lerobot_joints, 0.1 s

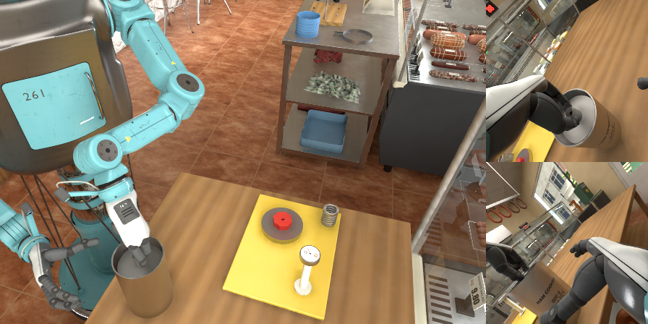R joints -4 10 -17 96 13 4 83, 494 -104 118, 58 81 -3, 81 -58 0, 96, tips 15 -23 117, 21 116 117, 4 117 118. L joints 68 6 -72 79 26 -86 69, 562 -9 165, 0 1 -100, -100 -7 0, 9, tips 16 -30 124, 16 -63 125, 7 -45 63. Torso joints 363. Base. Camera 1025 -96 799, -60 45 -67, 60 80 1
{"right_j1.pos": -3.7, "right_j2.pos": 9.7, "right_j3.pos": -17.1, "right_j4.pos": 96.1, "right_j5.pos": 12.6, "right_j6.pos": 3.5, "right_j7.pos": 82.7, "right_grip.pos": 100, "right_thumb_x.pos": 15.4, "right_thumb_y.pos": -23.1, "right_thumb_z.pos": 116.5, "right_index_x.pos": 21.2, "right_index_y.pos": 116.4, "right_index_z.pos": 117.4, "right_middle_x.pos": 3.9, "right_middle_y.pos": 117.3, "right_middle_z.pos": 118.4, "left_j1.pos": 68.3, "left_j2.pos": 5.5, "left_j3.pos": -72.0, "left_j4.pos": 78.9, "left_j5.pos": 26.0, "left_j6.pos": -85.8, "left_j7.pos": 69.2, "left_grip.pos": 9, "left_thumb_x.pos": 15.5, "left_thumb_y.pos": -30.3, "left_thumb_z.pos": 124.1, "left_index_x.pos": 16.1, "left_index_y.pos": -63.0, "left_index_z.pos": 124.6, "left_middle_x.pos": 6.6, "left_middle_y.pos": -44.9, "left_middle_z.pos": 62.6, "t1.pos": 362.5, "forward.pos": 0.0, "left.pos": 0.0, "turn_left.pos": 0.0}

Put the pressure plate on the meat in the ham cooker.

{"right_j1.pos": -3.8, "right_j2.pos": 9.7, "right_j3.pos": -17.1, "right_j4.pos": 96.1, "right_j5.pos": 12.6, "right_j6.pos": 3.6, "right_j7.pos": 82.7, "right_grip.pos": 100, "right_thumb_x.pos": 15.3, "right_thumb_y.pos": -23.4, "right_thumb_z.pos": 116.4, "right_index_x.pos": 21.1, "right_index_y.pos": 116.5, "right_index_z.pos": 117.4, "right_middle_x.pos": 4.0, "right_middle_y.pos": 117.8, "right_middle_z.pos": 118.1, "left_j1.pos": 66.5, "left_j2.pos": 5.3, "left_j3.pos": -72.8, "left_j4.pos": 77.6, "left_j5.pos": 24.4, "left_j6.pos": -83.7, "left_j7.pos": 69.7, "left_grip.pos": 0, "left_thumb_x.pos": 17.3, "left_thumb_y.pos": -43.2, "left_thumb_z.pos": 120.8, "left_index_x.pos": 17.6, "left_index_y.pos": -51.4, "left_index_z.pos": 120.9, "left_middle_x.pos": 6.6, "left_middle_y.pos": -45.1, "left_middle_z.pos": 62.3, "t1.pos": 362.5, "forward.pos": 0.0, "left.pos": 0.0, "turn_left.pos": 0.0}
